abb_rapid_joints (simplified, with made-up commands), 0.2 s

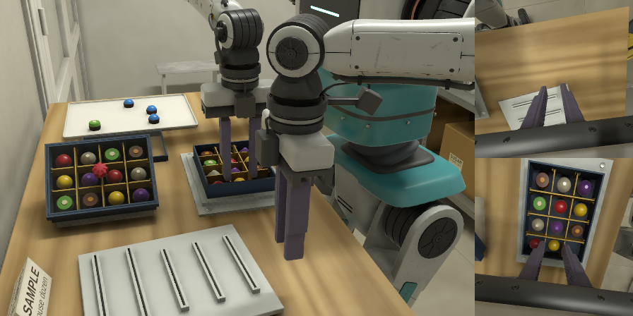R joints 100 1 -104 99 99 -75 15, 343 65 49, 0 0 -100, -99 15 0, 37. L joints 113 73 -113 118 -85 86 -145, 385 339 87, 0 0 -100, 16 99 0, 28. Torso joints 365. Base. Camera 647 807 475, -33 -83 -45, -93 37 0
T_ROB_R: MoveAbsJ [100.5,0.8,-103.6,99.4,98.5,-75.3,14.9], v10, fine, tool0;
T_ROB_R: g_MoveTo 37.3;
T_ROB_L: MoveAbsJ [112.7,72.5,-112.9,117.9,-84.8,85.9,-145.1], v10, fine, tool0;
T_ROB_L: g_MoveTo 27.9;
Set_torso [364.8];
Set_base [0.0,0.0,0.0];

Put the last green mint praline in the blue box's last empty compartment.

T_ROB_R: MoveAbsJ [100.7,1.1,-103.4,99.6,98.7,-75.5,15.0], v20, fine, tool0;
Set_base [-0.2,0.0,0.0];
